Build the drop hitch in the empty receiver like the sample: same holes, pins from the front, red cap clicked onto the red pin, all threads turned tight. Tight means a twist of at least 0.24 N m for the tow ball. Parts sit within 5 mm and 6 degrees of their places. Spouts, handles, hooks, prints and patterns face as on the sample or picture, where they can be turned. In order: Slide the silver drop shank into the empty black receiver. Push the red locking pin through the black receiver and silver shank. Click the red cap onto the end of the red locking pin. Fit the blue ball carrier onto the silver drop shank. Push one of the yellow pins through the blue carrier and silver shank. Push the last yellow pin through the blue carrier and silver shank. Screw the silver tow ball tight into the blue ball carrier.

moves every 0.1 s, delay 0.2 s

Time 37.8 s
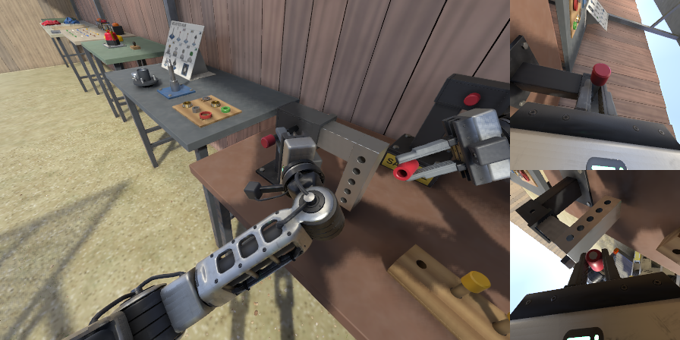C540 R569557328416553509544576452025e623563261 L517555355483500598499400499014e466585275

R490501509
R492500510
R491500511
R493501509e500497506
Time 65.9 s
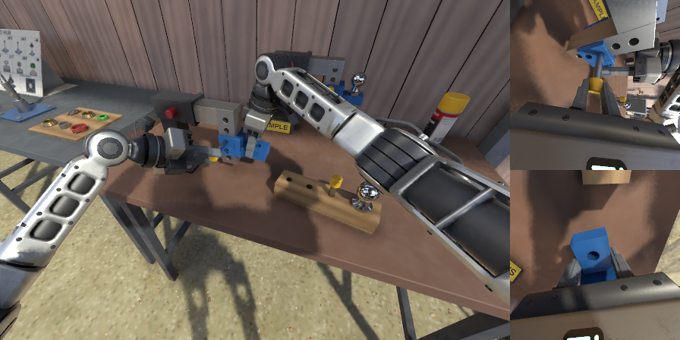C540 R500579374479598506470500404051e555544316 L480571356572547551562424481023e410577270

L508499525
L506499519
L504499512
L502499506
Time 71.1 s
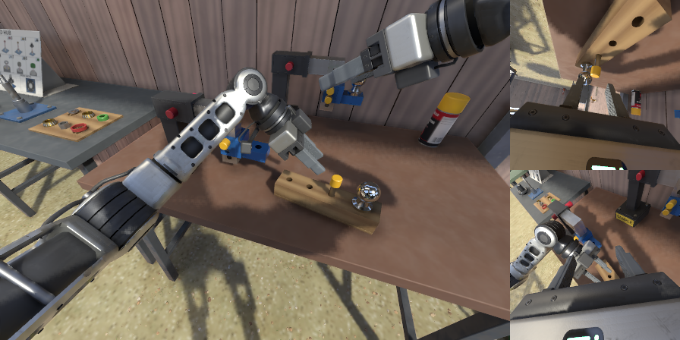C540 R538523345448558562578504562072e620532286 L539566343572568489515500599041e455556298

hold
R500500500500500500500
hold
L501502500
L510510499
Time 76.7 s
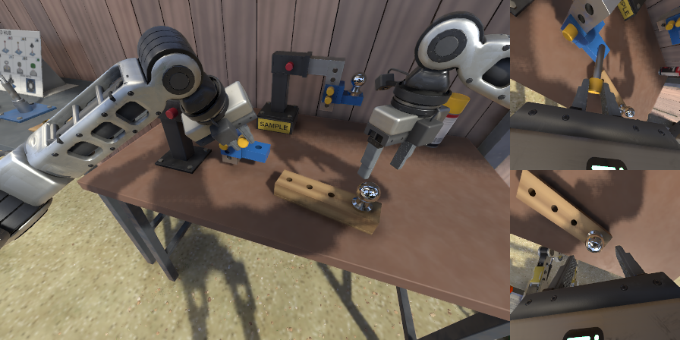C540 R565563333500600500593500536072e618530289 L497556347534581548588455513023e421547296

R500534500
R500531500
R500524500
R500516500
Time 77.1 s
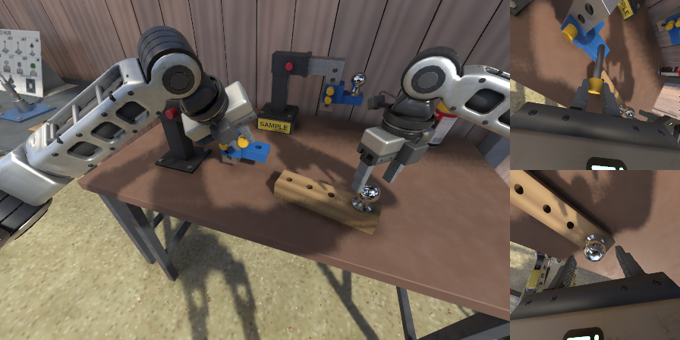C540 R565574333500600500593500536072e619534288 L497556347534581548588455513023e421547296

R500508500
R500503500
hold
hold
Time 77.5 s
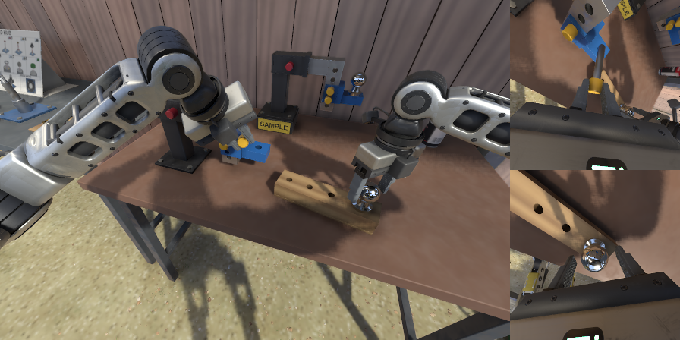C540 R565580333500600500593500536072e619536287 L498556347534581548588455513023e421547296

R500499500500500500460
R500499500500500500460
R500500500500500500460
R500500500500500500490
R500498500500500500490 L500501499501501501500
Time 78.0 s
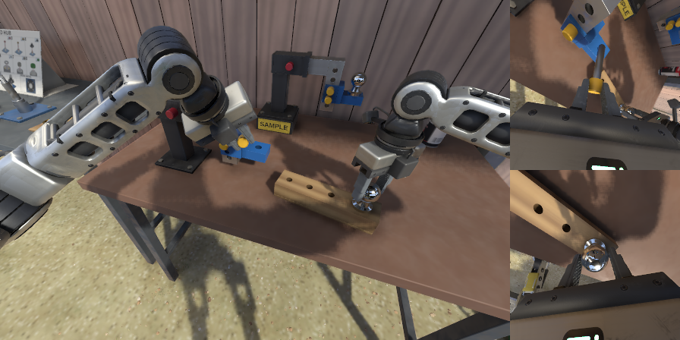C540 R565580333500600500593500536045e619536287 L498556347534581548588455513023e421547296

R500485500500500500490 L499507492504505503500
R497470502500500501500 L497514485507509506500
R484465512503502504500 L493522481508511509500
R470469523505504506500 L490529482507511510500
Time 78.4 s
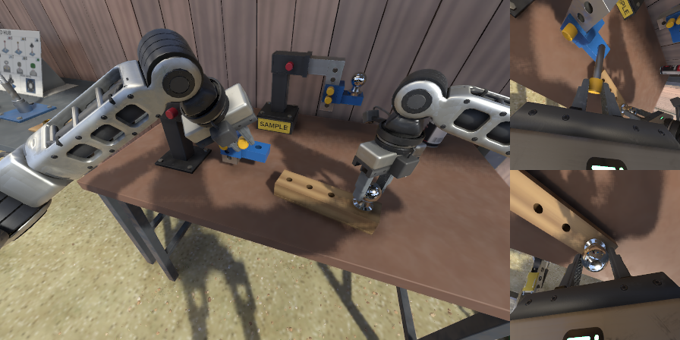C540 R565578333500600500593500536045e619535287 L497557346534580549590457509023e420548295

R461477531506505507500e476494528 L486532487506511510500
R456483534505504506500e469495531 L482530492507510511500
R455489534503503504500e465496531 L478526500508509511500
R454493533501503502500 L476521507509508511500
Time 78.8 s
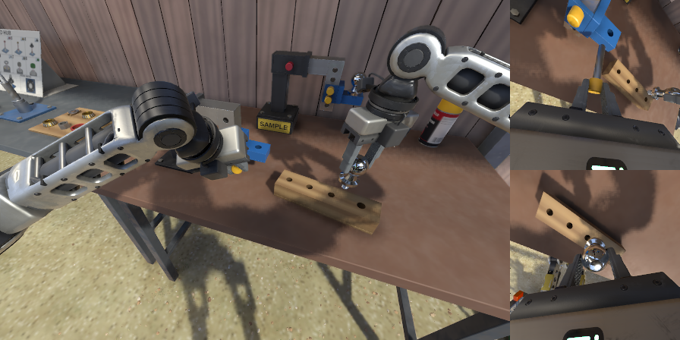C540 R554565341492600506595505532045e612532296 L493568339531579552595470490023e413552290

R454495531500503500500 L474516514509507511500
R455493528499502498500 L473510519510506511500
R464493521499502498500 L477505519509504508500
R475494514499502498500 L484501515506503505500
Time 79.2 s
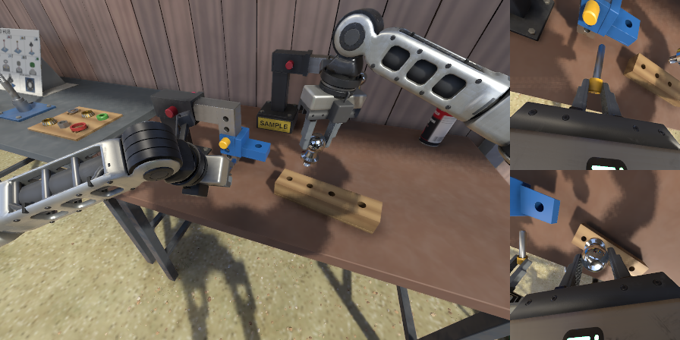C540 R534562355490599507596508527045e594530309 L483577341524577559596488475023e405553284

R488496506 L493499508503501503500
hold
L500499500501500500500
R501498500
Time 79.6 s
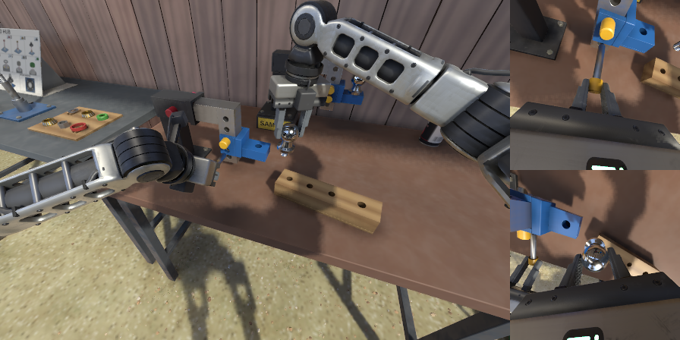C540 R522560362493600506597506525045e579527315 L476579348520574565595500470023e401552281

hold
L501500500
L502500505
L504500509501500499500
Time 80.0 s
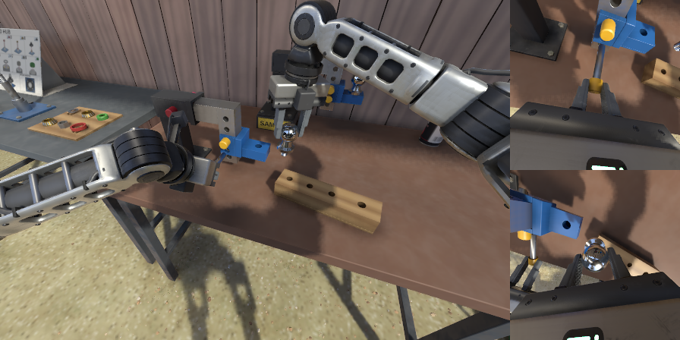C540 R522560362493600506597506525045e579527315 L476579348520573565595500470023e401552281

L504500510
L503500509501500500500
L503499509
L503499508
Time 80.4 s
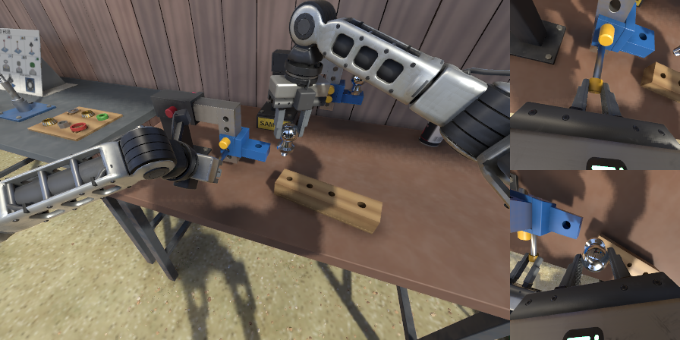C540 R522560362493600506597506525045e579527315 L477579351521573566595499470023e403552282

L503499508
L503499508
hold
hold
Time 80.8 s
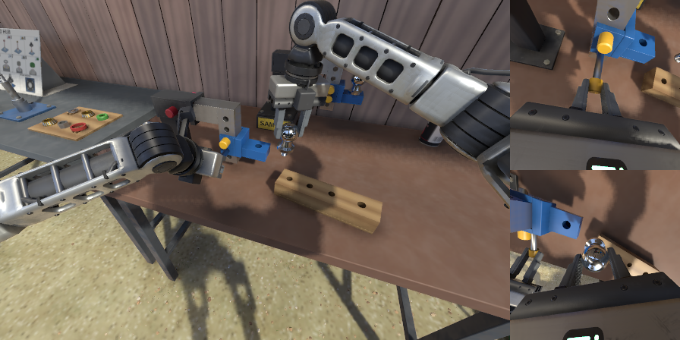C540 R522560362493600506597506525045e579527315 L478579355520572566595500470023e405552284

hold
L504500511
L507500522
L509500527
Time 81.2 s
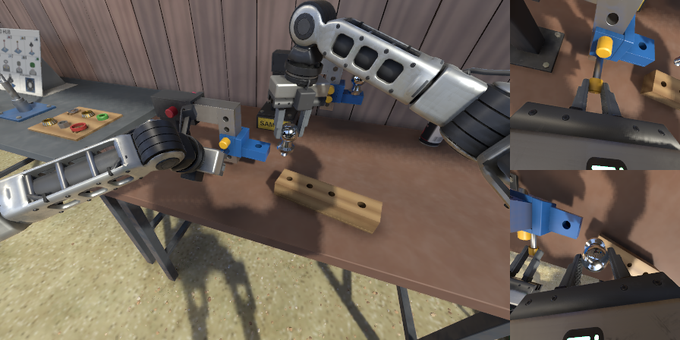C540 R522560362493600506597506525045e579527315 L479579356520572566596500470023e405552285

L508500525
L506500519
L504500513
L502500507
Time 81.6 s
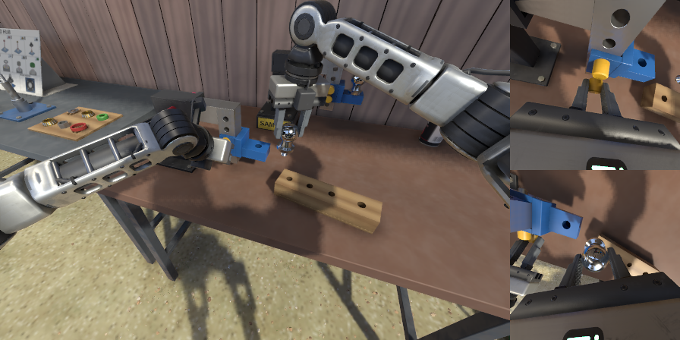C540 R522560362493600506597506525045e579527315 L482579366521572566595500470023e412551290

hold
hold
L501500502501500500518
hold
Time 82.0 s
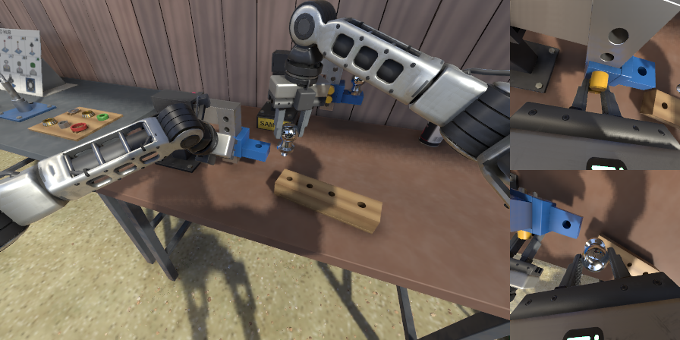C540 R522560362493600506597506525045e579527315 L483579369520573566595500470023e414550292

hold
L500500501
R498497502 L499497499
R491488511500501501500 L496487489
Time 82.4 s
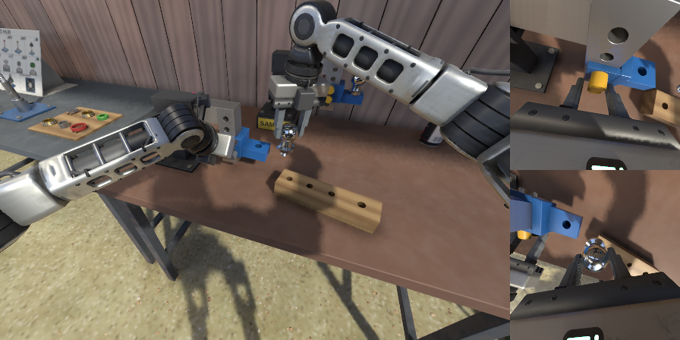C540 R522560362493600506597506525045e579527315 L483579369520573566595500470041e414551292

R481479519501501502500 L490477478
R471483521500501500500 L480479472
R467494518498501498500 L472489472
R471503513497501497500 L465497476500500499500
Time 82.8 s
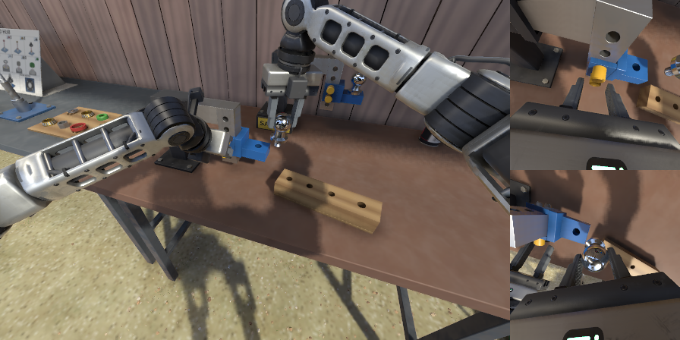C540 R517555367491599506597507524045e573524316 L480572363521572566595500470041e410549290

R480504508498501498500 L464499480
R491502503 L470499487
L479500493499500501500
L489500497
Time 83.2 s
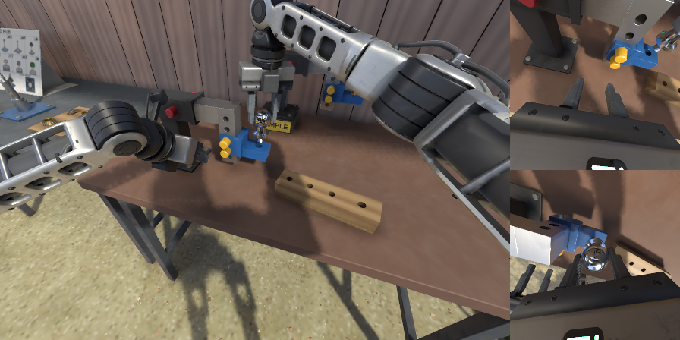C540 R506556372495600502597505522045e554520317 L466571354521572567596500470041e397547279

hold
R499498500
hold
hold
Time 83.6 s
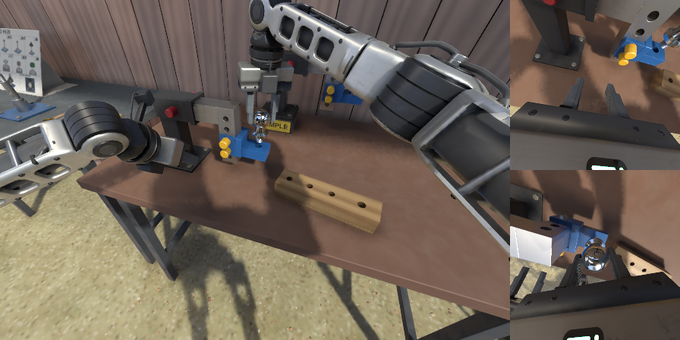C540 R506556372494600502597505522045e553520317 L462571352520572566595500470041e393546275

R500498499
hold
R500501500
R499505500
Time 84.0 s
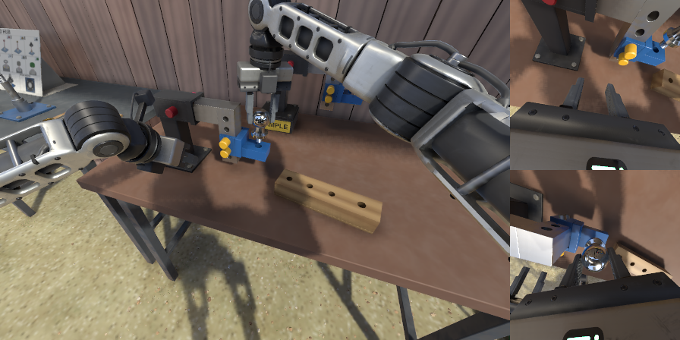C540 R506556372494600503597505522045e553520317 L462571352520572566596500470041e393546275

R499508500
R500508500
R500507500
R499506500
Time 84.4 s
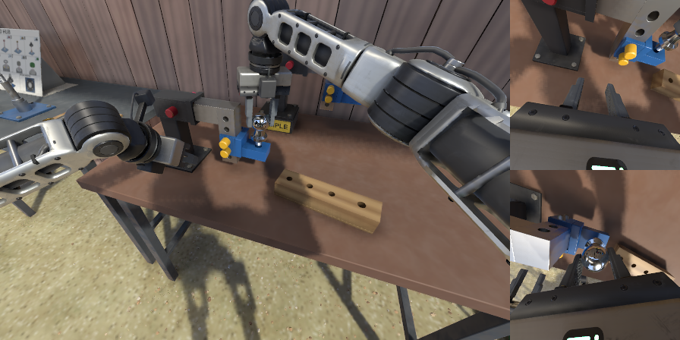C540 R506559372495600502597505522045e553521317 L462571352520572566596500470041e393546275

R500503500
R500501499
hold
R500498500
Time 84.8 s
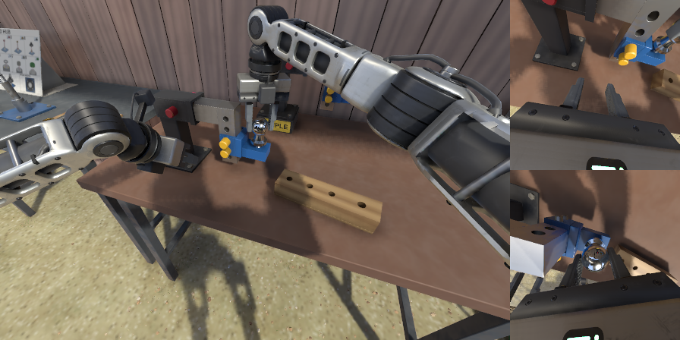C540 R506562373494600503597505522045e554523317 L462571352520572566596500470041e393546275

hold
hold
R500500499
R499503499
R500504499 L500500500
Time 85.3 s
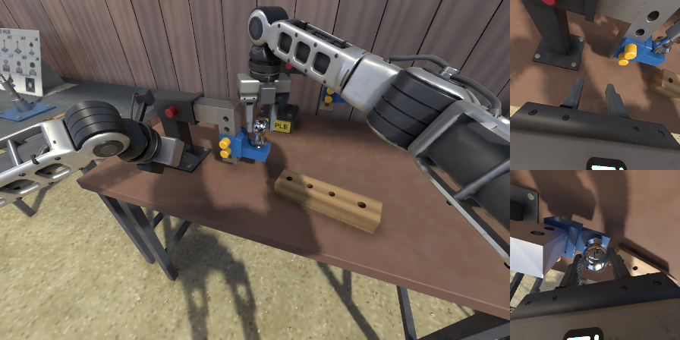C540 R506562373494600502597505522045e554523317 L462571352520572566596500470041e393546275

R500504499500501499500
R500501499500508500500
R500500500499517500500e500498500 Le501500500
R500500500498533500500
